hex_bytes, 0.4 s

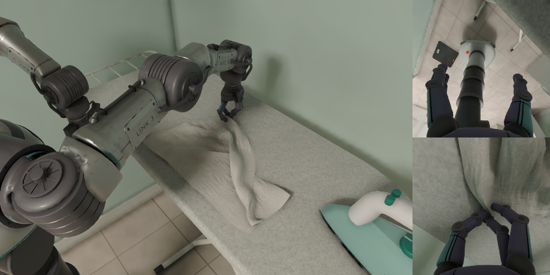R 35 507 655, -3 100 7, -97 -1 -25, 0, tips 0 3 94, 8 18 96, -8 -1 96. L -275 477 503, 0 100 0, 94 0 -35, 83, tips 0 50 96, 8 -49 97, -8 -49 97. Camera 1404, -4 66 75, 100 6 0

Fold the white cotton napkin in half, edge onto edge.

7EA88B6D48008007FFFFF8008167FF8007F37F78007E58048007FF8008008007FF000800800800800800800800800800
